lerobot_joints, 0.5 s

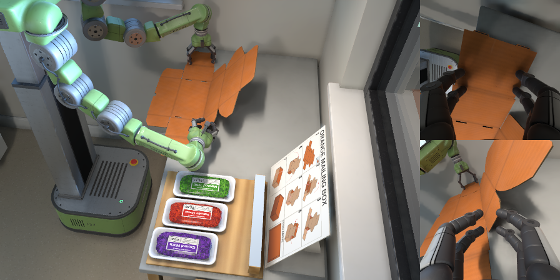R joints 17 12 40 32 112 -124 52, 568 -106 852, 7 94 -34, 94 -18 -29, 22, tips 18 -19 146, 18 19 147, -18 19 147, -18 -19 147. L joints 25 -8 61 51 49 -133 -142, 480 379 797, 0 0 -100, 97 24 0, 90, tips 18 53 147, 18 -53 147, -18 -53 147, -18 53 147. Torso joints 655. Base. Camera 725 -1274 2104, -8 66 -75, 99 13 1
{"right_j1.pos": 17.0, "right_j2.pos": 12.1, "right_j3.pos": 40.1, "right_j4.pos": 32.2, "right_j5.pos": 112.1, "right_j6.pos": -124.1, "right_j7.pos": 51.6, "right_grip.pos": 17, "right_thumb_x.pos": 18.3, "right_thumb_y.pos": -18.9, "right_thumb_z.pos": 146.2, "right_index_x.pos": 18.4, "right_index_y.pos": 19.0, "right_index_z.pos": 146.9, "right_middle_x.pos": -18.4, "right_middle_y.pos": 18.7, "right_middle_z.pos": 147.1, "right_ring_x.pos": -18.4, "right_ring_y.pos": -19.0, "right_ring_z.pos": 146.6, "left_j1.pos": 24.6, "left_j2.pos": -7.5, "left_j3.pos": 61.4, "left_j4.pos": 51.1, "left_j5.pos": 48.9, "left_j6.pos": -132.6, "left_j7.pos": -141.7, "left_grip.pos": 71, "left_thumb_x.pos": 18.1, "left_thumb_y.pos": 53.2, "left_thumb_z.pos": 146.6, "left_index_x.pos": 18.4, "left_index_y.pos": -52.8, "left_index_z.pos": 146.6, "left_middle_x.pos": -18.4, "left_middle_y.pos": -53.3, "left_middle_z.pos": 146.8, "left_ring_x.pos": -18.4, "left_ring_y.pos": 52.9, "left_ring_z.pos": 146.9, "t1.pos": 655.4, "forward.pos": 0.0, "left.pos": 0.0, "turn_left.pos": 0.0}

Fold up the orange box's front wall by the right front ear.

{"right_j1.pos": 16.9, "right_j2.pos": 12.4, "right_j3.pos": 40.0, "right_j4.pos": 32.1, "right_j5.pos": 111.9, "right_j6.pos": -123.9, "right_j7.pos": 51.5, "right_grip.pos": 18, "right_thumb_x.pos": 18.3, "right_thumb_y.pos": -19.0, "right_thumb_z.pos": 146.1, "right_index_x.pos": 18.4, "right_index_y.pos": 18.8, "right_index_z.pos": 147.0, "right_middle_x.pos": -18.4, "right_middle_y.pos": 18.5, "right_middle_z.pos": 147.1, "right_ring_x.pos": -18.4, "right_ring_y.pos": -19.3, "right_ring_z.pos": 146.7, "left_j1.pos": 23.8, "left_j2.pos": -2.7, "left_j3.pos": 57.1, "left_j4.pos": 48.6, "left_j5.pos": 46.5, "left_j6.pos": -129.1, "left_j7.pos": -143.2, "left_grip.pos": 60, "left_thumb_x.pos": 18.1, "left_thumb_y.pos": 53.1, "left_thumb_z.pos": 146.7, "left_index_x.pos": 18.4, "left_index_y.pos": -47.6, "left_index_z.pos": 147.4, "left_middle_x.pos": -18.4, "left_middle_y.pos": -53.1, "left_middle_z.pos": 146.5, "left_ring_x.pos": -18.4, "left_ring_y.pos": 54.7, "left_ring_z.pos": 146.7, "t1.pos": 654.8, "forward.pos": -16.0, "left.pos": -1.5, "turn_left.pos": 0.0}
